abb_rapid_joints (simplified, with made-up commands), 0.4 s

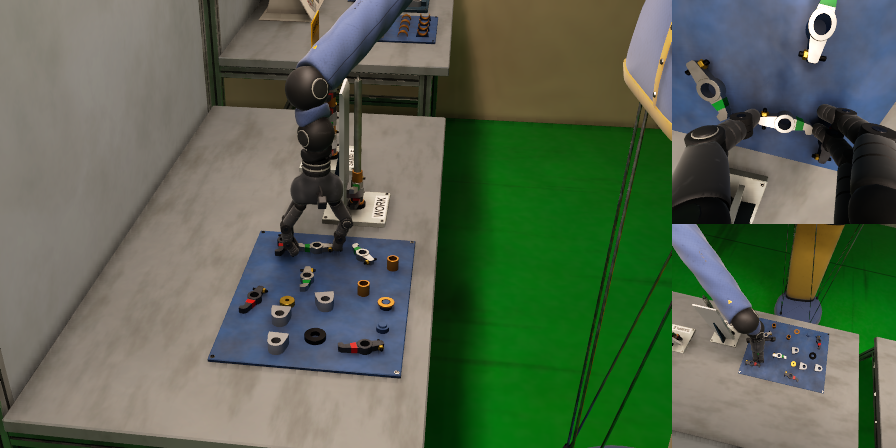R joints 68 40 -103 86 -61 -15 127, 728 -289 27, 0 0 -100, 99 12 0, 74, tips 0 -44 181, 15 53 178, -15 51 183. Torso joints 901. Base. Camera 666 1321 1022, 1 -86 -51, -100 -1 0
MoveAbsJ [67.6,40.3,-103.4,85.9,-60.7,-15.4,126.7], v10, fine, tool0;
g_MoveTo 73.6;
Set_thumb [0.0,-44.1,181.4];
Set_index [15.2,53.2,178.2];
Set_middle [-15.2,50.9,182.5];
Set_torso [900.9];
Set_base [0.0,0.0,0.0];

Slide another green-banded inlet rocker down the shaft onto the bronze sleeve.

MoveAbsJ [70.2,42.6,-102.2,90.4,-64.2,-15.0,126.1], v150, fine, tool0;
g_MoveTo 58.9;
Set_thumb [0.0,-36.4,180.6];
Set_index [15.2,53.5,178.2];
Set_middle [-15.2,39.7,182.2];
